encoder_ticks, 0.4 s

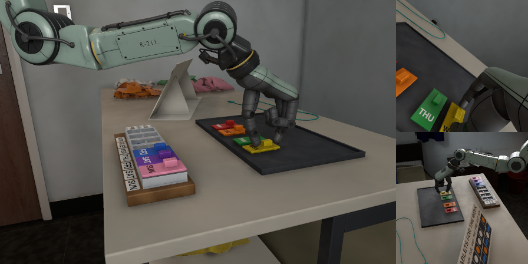R joints 23 28 71 19 -66 -32, 720 -192 33, 0 -1 -100, 99 10 0, 18, tips 19 30 148, 20 83 150, 8 52 85, -13 48 76. Torso joints 699. Base. Camera 448 -745 230, 20 94 -29, 98 -22 -3
2313,2363,2851,2260,1299,1683,18,19,30,148,20,83,150,8,52,85,-13,48,76,699,0,0,2048

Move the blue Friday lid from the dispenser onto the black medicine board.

2314,2360,2877,2258,1276,1689,18,20,29,148,20,82,150,8,52,90,-13,48,79,699,0,0,2048
